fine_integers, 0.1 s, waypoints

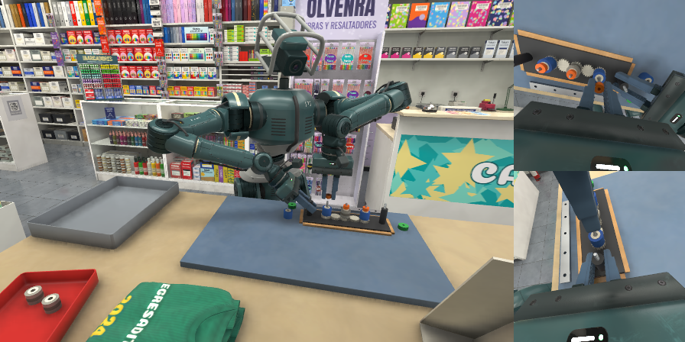R 405 -66 59, 41 66 -63, 85 -52 0, 18. L 432 -28 108, 0 1 -100, -53 -85 0, 17. Base. Camera 1043 -482 454, -88 32 -35, 34 94 1
40543,-6602,5924,-21884,-12241,-10525,1766,43226,-2806,10756,-30161,8623,36,1678,0,0,0

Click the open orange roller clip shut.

40556,-6597,5534,-22033,-12347,-10390,6,43226,-2806,9156,-30204,8614,-3,0,15,-31,4
